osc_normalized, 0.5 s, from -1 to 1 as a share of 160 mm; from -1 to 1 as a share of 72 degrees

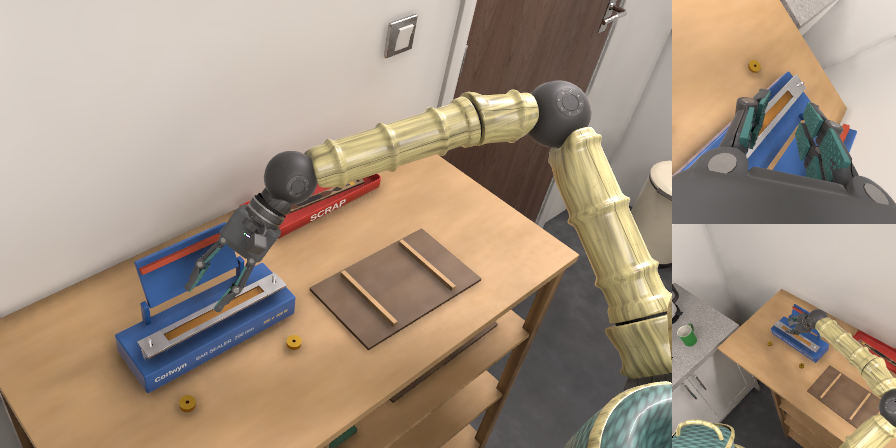R 791 77 154, 20 65 -73, 91 17 39, 46. Base. Camera 249 663 1054, 35 -64 -68, -83 -55 9

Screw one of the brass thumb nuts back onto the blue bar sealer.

[-0.101, 0.247, 0.020, -0.239, -0.370, 0.560, 0.18, 0.000, 0.000, 0.000]
